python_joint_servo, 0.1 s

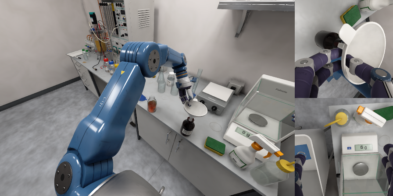R joints 136 0 45 0 -89 -90, 663 -225 337, 1 0 -100, 0 100 0, 126, tips 0 -75 146, 12 74 147, -12 74 147. L joints 130 12 64 25 -84 47, 602 193 212, -21 -57 -79, -39 -69 60, 0, tips 0 6 145, 12 -10 146, -12 -7 146. Torso joints 656. Camera 139 58 645, 53 52 -67, 69 -72 -1
right.servo_j([2.371, 0.000, 0.784, 0.001, -1.555, -1.572])
right.gripper.move(0.126)
right.move_thumb(0.000, -0.075, 0.146)
right.move_index(0.012, 0.074, 0.147)
right.move_middle(-0.012, 0.074, 0.147)
left.servo_j([2.267, 0.211, 1.125, 0.435, -1.465, 0.818])
left.gripper.move(0.000)
left.move_thumb(0.000, 0.006, 0.145)
left.move_index(0.012, -0.010, 0.146)
left.move_middle(-0.012, -0.007, 0.146)
torso.move(0.656)

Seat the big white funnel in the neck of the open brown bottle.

left.servo_j([2.246, 0.211, 1.135, 0.439, -1.438, 0.801])
left.move_thumb(0.000, -0.006, 0.138)
left.move_index(0.012, -0.002, 0.142)
left.move_middle(-0.012, 0.004, 0.141)
